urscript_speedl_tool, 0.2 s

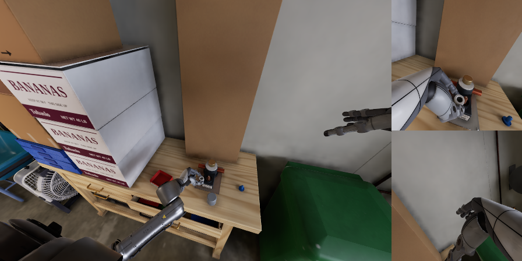R 408 225 318, -39 60 70, 86 -4 51, 104, tips 9 -10 133, 25 112 135, 7 113 135, -11 113 131. L 27 672 424, 76 64 15, 19 0 -98, 11, tips 15 -30 134, 17 -67 136, 7 -48 69, -11 -45 61. Camera 789, 0 62 78, 100 0 0

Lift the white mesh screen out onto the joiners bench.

speedl(in_tool([0.001, -0.003, 0.000, 0.00, 0.00, 0.00]), a=5) # right
rq_move(0) # right
set_thumb([0.000, 0.000, 0.000]) # right
set_index([0.000, 0.000, 0.000]) # right
set_middle([0.000, 0.000, 0.000]) # right
set_ring([0.000, 0.000, 0.000]) # right
speedl(in_tool([-0.182, 0.059, 0.018, -0.10, 0.03, 0.08]), a=5) # left
rq_move(255) # left
set_thumb([0.000, 0.000, 0.000]) # left
set_index([0.000, 0.000, 0.000]) # left
set_middle([0.000, 0.000, 0.000]) # left
set_ring([0.000, -0.006, 0.001]) # left
